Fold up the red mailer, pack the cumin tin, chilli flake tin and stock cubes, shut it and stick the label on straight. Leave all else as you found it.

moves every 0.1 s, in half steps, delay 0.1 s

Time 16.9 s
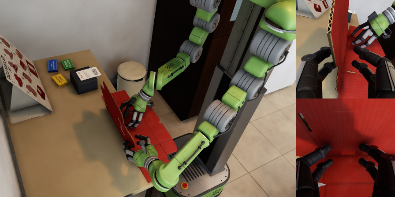C544 R501759472452584474547499412059t518462646i518537647m482538647r482462647e577705550 L512740425455537581584488552030t519523646i518478647m482479646r482522647e589689426

L546506524477506547500
Ri500509501 L546512524475506548500i500503499
L543516523472506547500
L537518520475504539500
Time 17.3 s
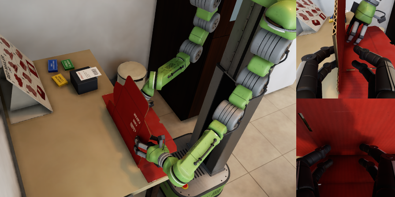C544 R501759472452584474547500412060t518462646i518537647m482538647r482462647e577705550 L522742430446534577584528546029t519523646i518478646m482478646r482522647e602700438

Ri500509502 L508504503496500509500m500499501
Ri500509502 L479492486519498475500
Ri500509502 L462492474528498457500i500502499
L461504470528498453500
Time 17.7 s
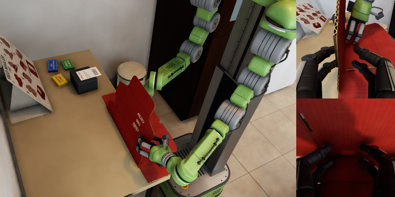C544 R501759472451584474546500411060t518462646i518538646m482538647r482462647e577705550 L522742430446534577584527547029t519523646i518478646m482477647r482522647e605702440

L462516470525496452500i500501500
L470526470519498453500
Ri500510502 L488538466499504453500i500500501
L508544462476512456500m500501499
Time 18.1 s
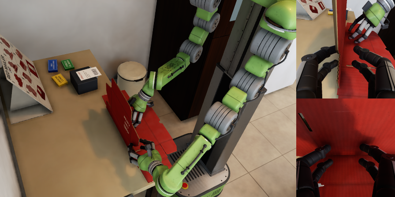C544 R501759472452584474547500411060t518462646i518537646m482538647r482462647e577705550 L515746423458537583586489549029t519523646i518478646m482476647r482522647e590691425

L522540471462516459500i500500499
L531534487458516461500i500500499
L533516517462512472500i500501499
L530500547471508483500
